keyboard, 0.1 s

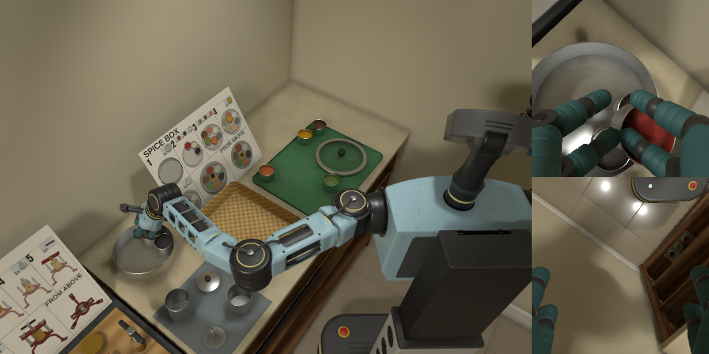R 733 906 893, 0 100 0, -100 0 -1, 112, tips 19 -66 131, 19 66 131, -19 66 131, -19 -66 131. L -369 1034 726, -49 85 18, -1 -21 98, 14, tips 19 15 131, 19 -15 131, -19 -7 129, -19 7 129. Base. Camera 1986, 0 74 67, 100 0 0

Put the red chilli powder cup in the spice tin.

L> a16 f4 s3 q1
